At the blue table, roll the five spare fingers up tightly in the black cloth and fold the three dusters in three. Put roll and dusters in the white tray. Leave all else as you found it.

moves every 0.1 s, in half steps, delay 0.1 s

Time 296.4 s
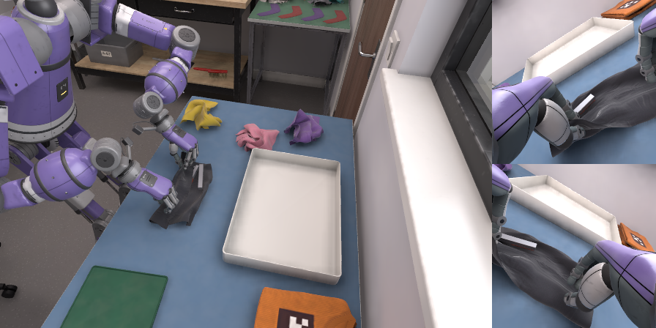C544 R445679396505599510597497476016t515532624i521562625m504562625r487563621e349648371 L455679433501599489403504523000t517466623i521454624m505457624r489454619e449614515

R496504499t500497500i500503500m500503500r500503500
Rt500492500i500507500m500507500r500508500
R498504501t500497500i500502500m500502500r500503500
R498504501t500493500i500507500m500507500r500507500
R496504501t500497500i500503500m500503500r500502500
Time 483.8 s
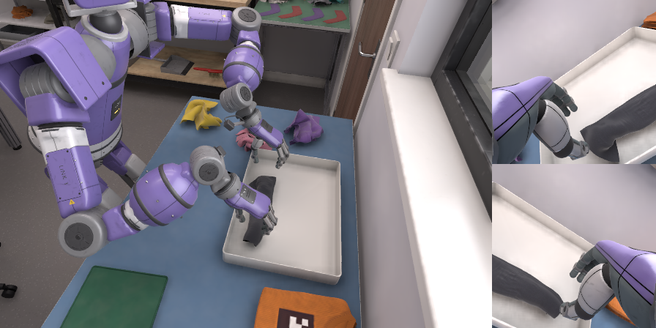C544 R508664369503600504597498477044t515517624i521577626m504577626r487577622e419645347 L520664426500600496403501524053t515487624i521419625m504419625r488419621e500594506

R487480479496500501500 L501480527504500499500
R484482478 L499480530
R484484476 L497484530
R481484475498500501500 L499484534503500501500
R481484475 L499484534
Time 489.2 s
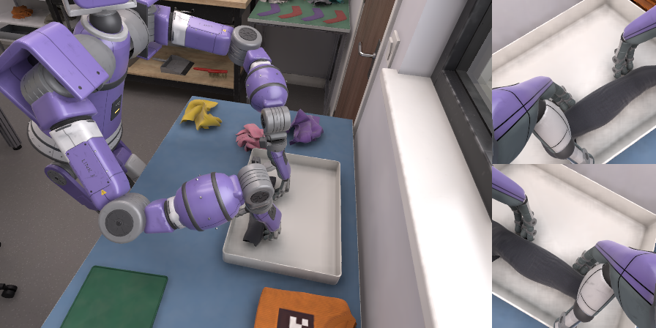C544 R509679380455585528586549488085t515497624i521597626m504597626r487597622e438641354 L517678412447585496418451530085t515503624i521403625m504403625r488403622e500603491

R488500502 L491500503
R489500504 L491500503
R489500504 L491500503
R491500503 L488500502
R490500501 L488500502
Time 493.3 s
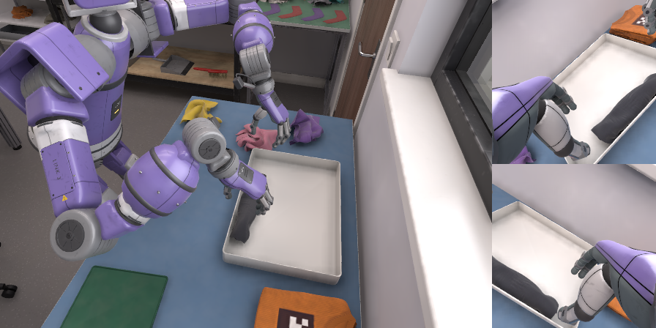C544 R502643371489598516598513487058t515512624i521583625m504585625r487586622e426630336 L517645433478597501415480548058t515488625i521415626m504413625r488414622e497581517

R495484485497496484500i500501500m500499500 L509488547499522490500t500503500i501500500m500502500e475492551
R496488487498496488500t500499500 L508492544501520491500
R496494489499496490500 L506496532502514493500i500499500
R496498495498498494500 L504498520501508496500
R499498496 L503500509
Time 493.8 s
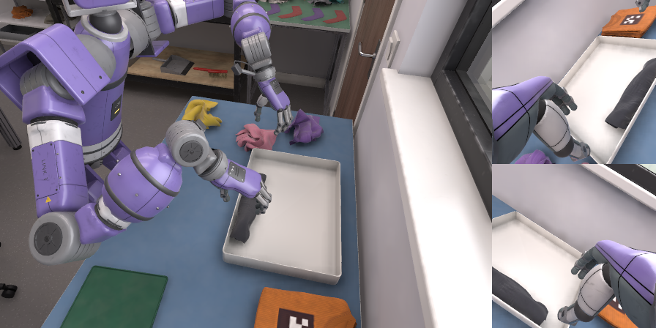C544 R501640367501599514600500490060t515510624i521584625m504584625r487585622e418629333 L519642444486599505422486562059t515490625i521416626m504415625r488415622e491580530

R499500498500500500500
hold
R500500500
L500500500500502500500r500501500
R500498500 L501500504500504500500
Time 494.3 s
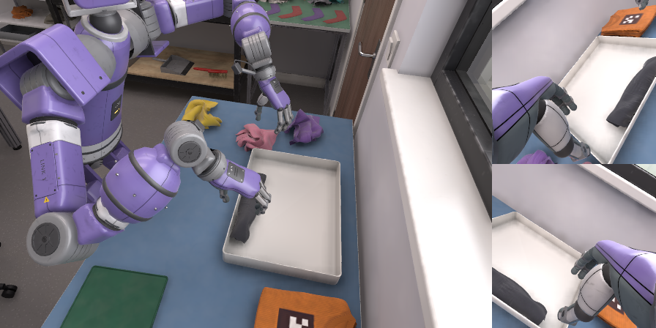C544 R501640367501599513600500490060t515510624i521584625m504584625r487585622e417629333 L520642445487599505423487562060t515490625i521416626m504415625r488415622e490580531

R497496499499500498500 L503500508500506500500
R497492497501500496500 L503498516498510501500t500495500i500503500m500502500
R496490495500498494500 L504496524497516499500t500499500i500501500r500501500
R494486494499498492500 L506496532497522497500t500496500i500503500
R492484494501498491500 L508498535497524497500t500501500i500501500r500501500
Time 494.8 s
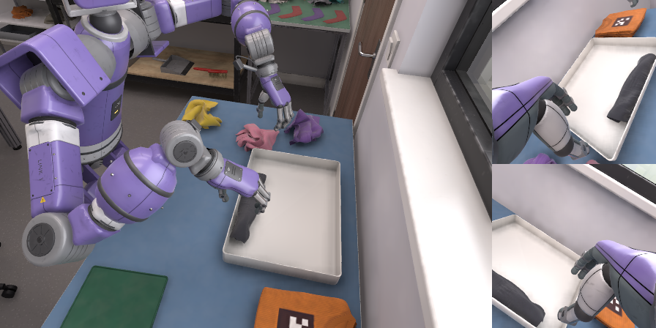C544 R500638366505599513600496491060t515510624i521584625m504584625r487585622e416629332 L520642449488599505430488570056t515488625i521417626m504417626r488416622e488581534

R493482492501498491500 L508498535497526499500i501500500r500501500
R493482492501498491500 L508496535497526499500t500501500i501500500m500501500r500502500
R494484494502500493500 L509496535497526497500i500500499r500501500
R491484492500500494500 L508498537497526497500i499500500r500501500
R491484492499498492500 L508498537499526498500t500495500i499503500m500502500
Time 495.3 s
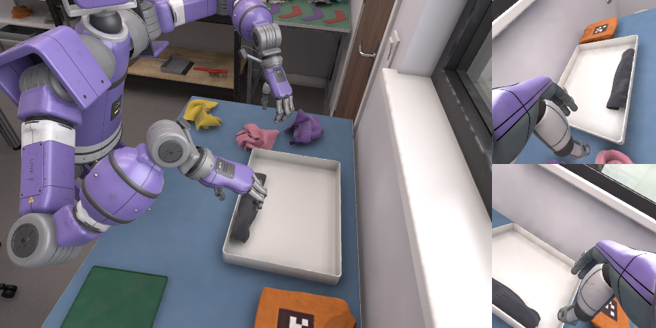C544 R498633364512598515599489492060t515510624i521584625m504584625r487585622e411628330 L523641458492600504448492585055t515488625i521419625m504418626r488417622e482583542

R494484494501498491500 L508496537499526498500t500499500i500501501r500501500
R493484492501498491500 L508496537497526499500t500496500i500503500m500502500
R493482492501498491500 L508498535497526497500t500499500i500501500r500502500e484500516
R493484492501498491500 L508498535497524497500t500501500i500500499
R494484494501498491500 L509496535497524499500t500501500
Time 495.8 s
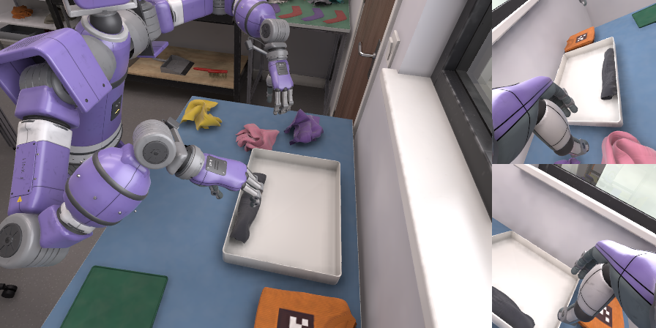C544 R497629362520597515598481494060t515510624i521584625m504584625r487585622e406626329 L525640468495600504469495595049t515485625i521421625m504420626r488419622e477584547

R493484492499498492500 L508496537499526498500
R491484492500500494500 L508498537499526496500t500499500m500501500r500501500
R491484492502500493500 L508498535497526497500t500495499i500503500m500502499
R494482494501498491500 L508496535497526499500t500499500i500502501m500502500r500502500
R494484494501498491500 L508496537497526499500t500496500i500502501m500502500
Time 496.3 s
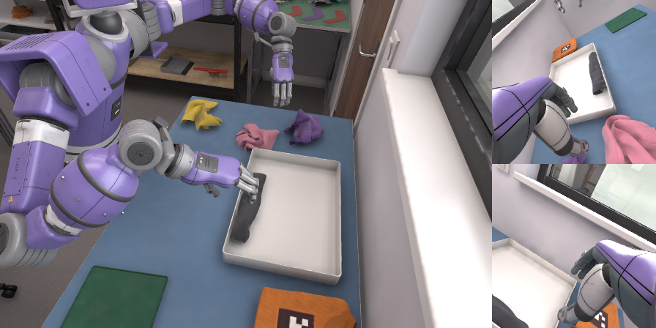C544 R495624360527595516596473495060t515510624i521584625m504584625r487585622e401626329 L527639477498600502492498600047t515483624i521422625m504422625r488420622e475586549

R493484492499498492500 L509498535499524498500t500501500i500500501m500499500
R494486494500498494500 L508498531499522498500m499500500
R494488494500500494500 L505498528499520498500m499500500
R496492495501500496500 L504500520499514498500i500500499m500501500
L503500514499508498500
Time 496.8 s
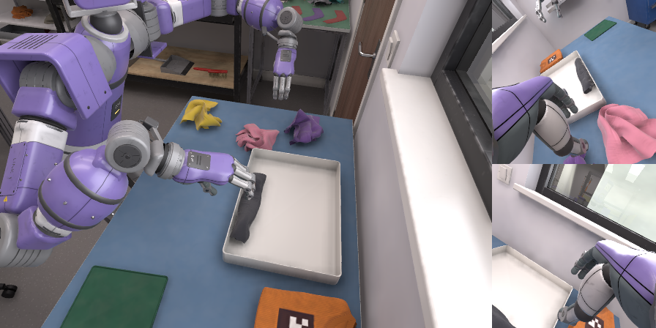C544 R493620358533593517594467496060t515510624i521584625m504584625r487585622e398627329 L529639486500600501513499599047t515484624i521422626m503422625r488422622e475587549

R500498500 L502498506500504500500
hold
hold
hold
R500506500e493498498 L500506500
R500520500e487502494 L500520500e502540499
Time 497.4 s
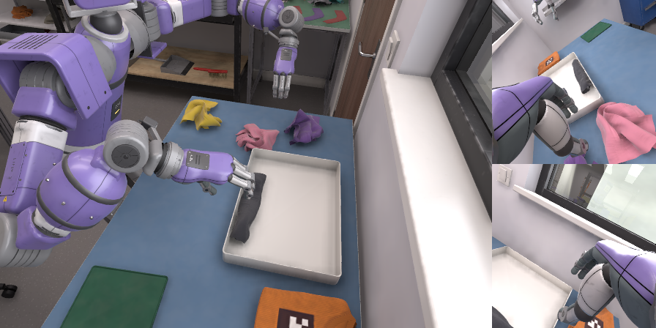C544 R493620358534593517594467496060t515510624i521584625m504584625r487585622e398628329 L530638487500600500515500599047t515484624i521422625m504423625r488422622e475587549

R500536500e488514489 L500538500501500502500e503574501
R500548500e490526489 L498552501e503590501
R500554500e489534491 L498556501e502592499
R500552500e490534495 L500552500e499584498
R500544500e494532496 L500544500e501572497
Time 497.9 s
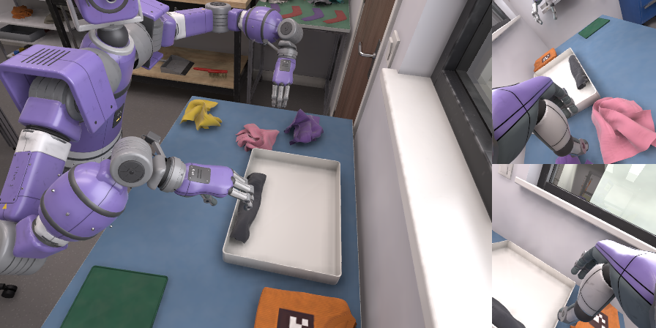C544 R493630358533593517594467496060t515510624i521584625m504584625r487585622e394632327 L530649487499600501515499599047t515484624i521422625m504423625r488422622e476604549

R500538500e496530495 L502538499e501564497
R500536500e496530495 L500536500e501562497
R500538500e496532495 L500538500e501564496
R500534500e496528495 L502532499e503562495
R499528498e497524492 L502528499499500498500e504564492
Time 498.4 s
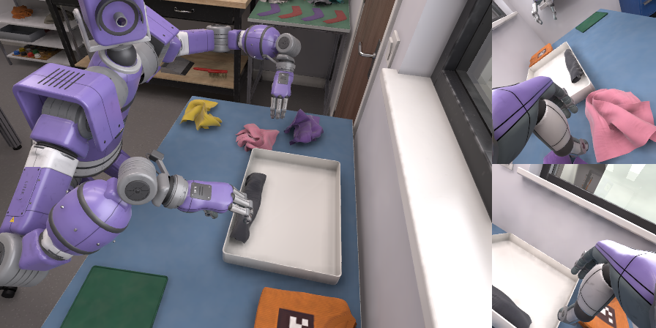C544 R493641358534593517594467496060t515510624i521584625m504584625r487585622e393641326 L530660487499600501515499599047t515484624i521422625m504423625r488422622e476622548

Re497512492 L500514500e502552493
Le502526493
hold
hold
hold
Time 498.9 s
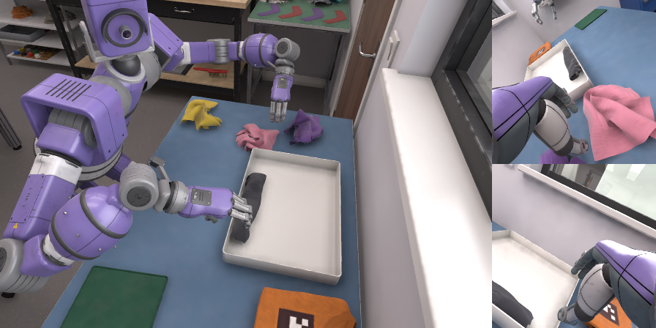C544 R493644358534593517594467496060t515510624i521584625m504584625r487585622e393643325 L530663487500600500515500599047t515484624i521422625m504423625r488422622e476633547

L500504500500502500500i500501500
L501506502500506500500i500500501r500501500
L499514504500510500500t500495500i500502500m500501500
L500520506500512500500t500498500r500502500
L501526508500514500500t500494500i500504500m500502500
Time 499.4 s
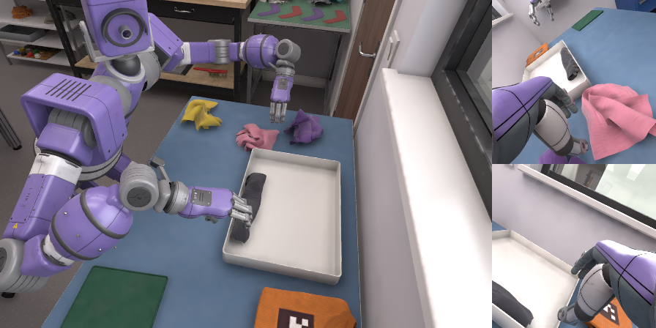C544 R493645358534593517594467496060t515510624i521584625m504584625r487585622e393643325 L530665487500600500519500598045t515483624i521423626m504423625r488422622e477633546

L503528508500516500500t499500500i500500501m500501500
L502532506500514500500t500501500i501500500
L499532504500512500500i500499500
L499532504500508500500
L501532502500504500500
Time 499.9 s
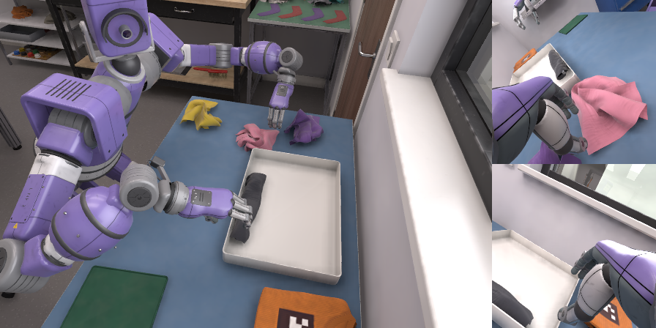C544 R493645358534593517594467496060t515510624i521584625m504584625r487585622e393643325 L530672489500600500532500595042t515481624i521425626m504424625r488424622e478636544

L500534500
L500532500
L500530500
L500528500
L500524500
